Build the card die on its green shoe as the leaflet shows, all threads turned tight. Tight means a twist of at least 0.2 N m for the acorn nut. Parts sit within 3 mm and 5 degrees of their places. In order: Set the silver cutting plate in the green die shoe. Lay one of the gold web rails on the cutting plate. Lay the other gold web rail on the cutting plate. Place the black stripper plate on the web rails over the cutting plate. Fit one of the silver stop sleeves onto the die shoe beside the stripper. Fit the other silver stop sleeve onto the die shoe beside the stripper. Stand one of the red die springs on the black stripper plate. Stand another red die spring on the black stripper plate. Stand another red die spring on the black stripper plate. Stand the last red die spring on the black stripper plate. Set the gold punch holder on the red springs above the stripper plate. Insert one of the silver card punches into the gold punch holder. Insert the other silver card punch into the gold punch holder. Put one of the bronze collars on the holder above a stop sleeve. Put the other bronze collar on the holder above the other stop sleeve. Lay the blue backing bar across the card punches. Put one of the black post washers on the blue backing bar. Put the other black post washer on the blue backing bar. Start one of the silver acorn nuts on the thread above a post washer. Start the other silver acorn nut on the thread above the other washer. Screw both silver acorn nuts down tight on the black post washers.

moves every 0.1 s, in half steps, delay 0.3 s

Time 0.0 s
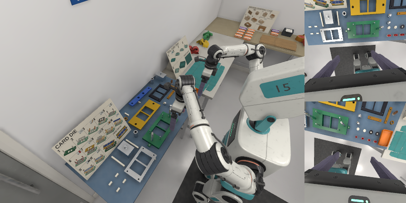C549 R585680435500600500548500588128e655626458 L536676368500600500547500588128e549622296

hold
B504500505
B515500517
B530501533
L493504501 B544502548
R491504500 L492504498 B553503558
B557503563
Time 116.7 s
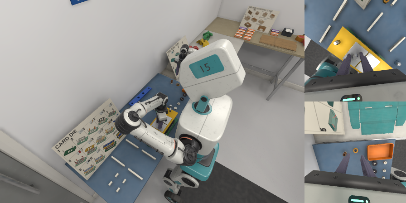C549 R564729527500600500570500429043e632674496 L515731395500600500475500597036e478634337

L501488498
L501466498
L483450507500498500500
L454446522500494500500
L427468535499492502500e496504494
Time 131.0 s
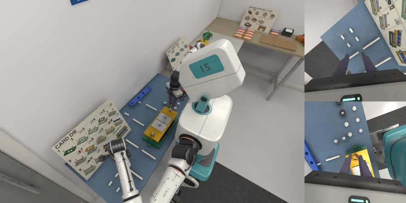C549 R538720431500600501550501413028e580643491 L465730323500600500451500587051e496677257

hold
R499508502
R499516502
R499518502502500501500
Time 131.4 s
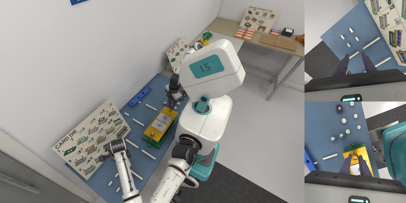C549 R537722428500600500549500413028e577643490 L465730323500600500451500587051e496677257

R500516500
R500516500
R500518500
R500524500
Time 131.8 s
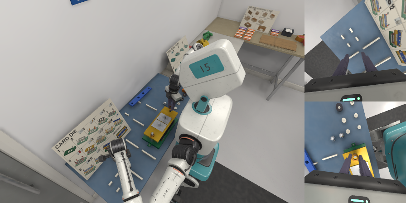C549 R537724428500600500549500413028e576644490 L465730323500600500451500587051e496677257

R500528500
R500524500
R500516500
R500508500
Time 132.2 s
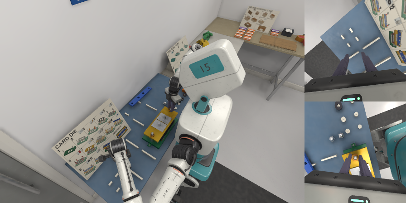C549 R537729428500600501549501413028e575646491 L465730323500600500451500587051e496677257

hold
hold
R500500500500500500530
hold
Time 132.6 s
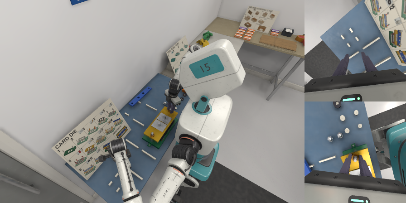C549 R537733428500600501549501413028e574647491 L465730323500600500451500587051e496677257

hold
hold
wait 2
R500496500
R500480500
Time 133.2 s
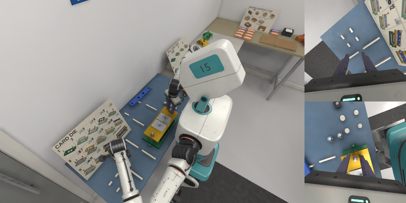C549 R537733428499600501549501413051e574647491 L465730323500600500451500587051e496677257

R496458503
R480440517500496500500
R462434537500492500500e528486503
R440460557499488502500e519502507
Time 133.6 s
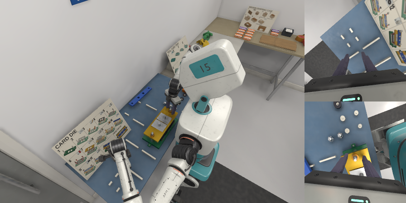C549 R537731428500600501550501413058e574647491 L465730323500600500451500587051e496677257

R425494570500482504500e505522512
R417522577500482504500e494532513
R417534577502482505500
R420538576502482505500
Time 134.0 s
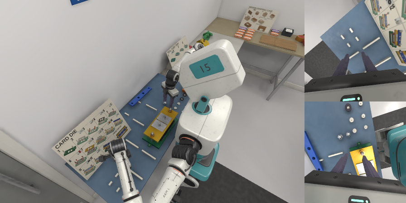C549 R531719434499600500553501415058e579645492 L465730323500600500451500587051e496677257

R420538576502482505500
R418538575502482505500
R418538575504482506500e469524496
R418538575503482508500e466524492
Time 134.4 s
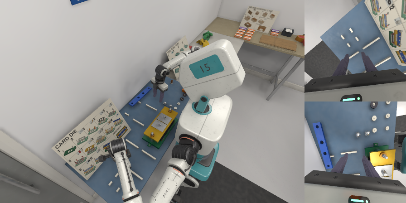C549 R511725453496600499565502424058e577652494 L465730323500600500451500587051e496677257

R418538575503482508500e461528489
R422536573502484505500
R430534566502486505500
R447526548504488506500
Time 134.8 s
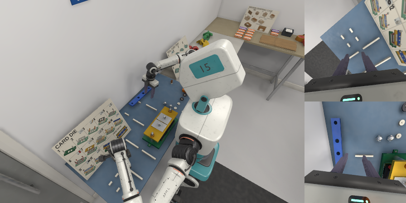C549 R494733469493600499575505434058e570659493 L465730323500600500451500587051e496677257

R465518530504492504500
R482508513
R494504504
hold
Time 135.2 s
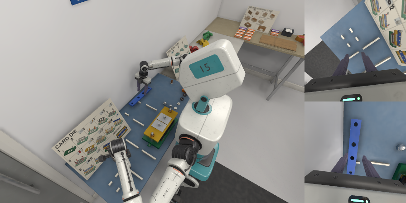C549 R479740483490599499582508443058e561665490 L465730323500600500451500587051e496677257

hold
R500516500502500496500
R501534503505500494500
R502546501505500494500
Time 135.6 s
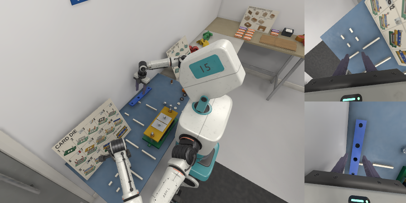C549 R477741485489599500582509444058e559666489 L465730323500600500451500587051e496677257

R502546501504500496500
R502538501
R500526500501500498500
R500514500
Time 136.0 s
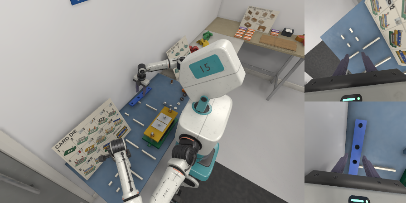C549 R477746485492600502582508444058e557668488 L465730323500600500451500587051e496677257

hold
hold
hold
R500500500500500500460
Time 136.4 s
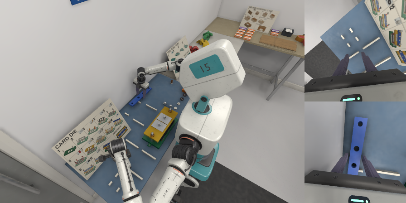C549 R478753485494600503583506444058e555671487 L465730323500600500451500587051e496677257

R500500500500500500460
R500500500500500500460
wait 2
R500500500500500500490
R500488500500500500490
R500468500500500500490
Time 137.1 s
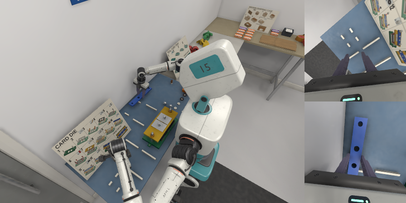C549 R478753485494600504583507444044e555671487 L465730323500600500451500587051e496677257

R504444487
R516428463501500503500
R530428439
R537444425e523458507
R541458418e521462504
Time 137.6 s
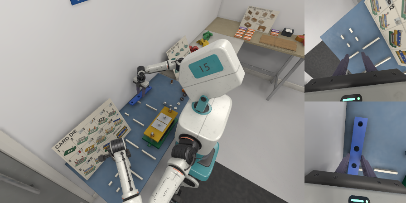C549 R478748485495600503583506444044e556669488 L465730323500600500451500587051e496677257

R544464417e515470501
R544462417e510474498
R544464415e505470494
R543464414
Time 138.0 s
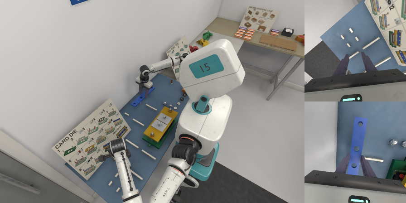C549 R485738472494600504583507444044e561660489 L465730323500600500451500587051e496677257

R542464416
R544464417498498499500
R544464417
R544464417
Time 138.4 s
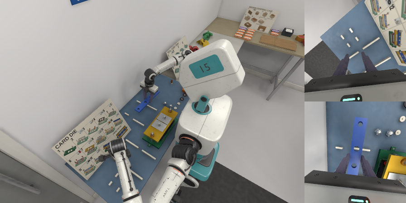C549 R495731451494600504582507444044e562654488 L465730323500600500451500587051e496677257

R542464416500498500500e483466471
R542466416e481464466
R544468417e480464463
R544474417e477468460
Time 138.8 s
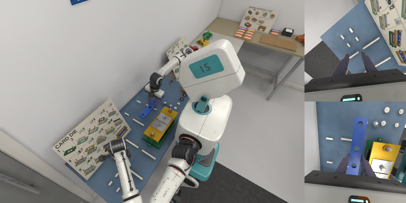C549 R505724433494600504583507444044e560649484 L465730323500600500451500587051e496677257

R544484417e473472455
R537496429e474480458
R524506452e479490470
R512510475e487498485
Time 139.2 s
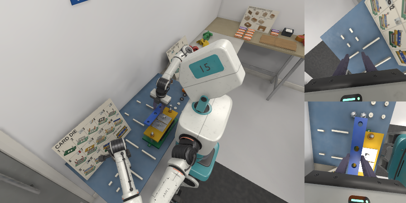C549 R514719415494600504583507445044e555641476 L465730323500600500451500587051e496677257

R504504491e496500496
hold
hold
hold
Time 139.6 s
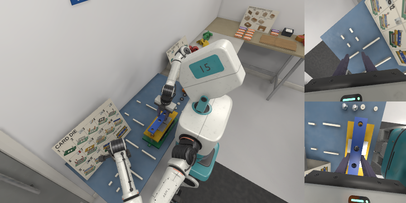C549 R520721403494600504583507445044e550639469 L465730323500600500451500587051e496677257

R500496500504500500500
R500500500508500497500
R499502497508500497500
R499504497508500497500
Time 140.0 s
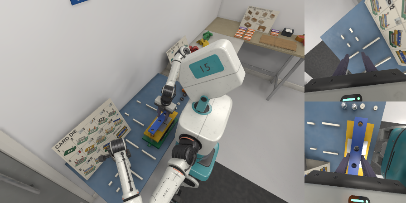C549 R520721403494600504583507445044e550639469 L465730323500600500451500587051e496677257

R500506500
R500508500
R501510498
R503510499
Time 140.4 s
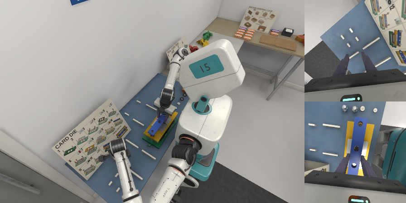C549 R520723403497599510583508446044e547638465 L465730323500600500451500587051e496677257

R502510501
R500512500
R500510500
R500508500
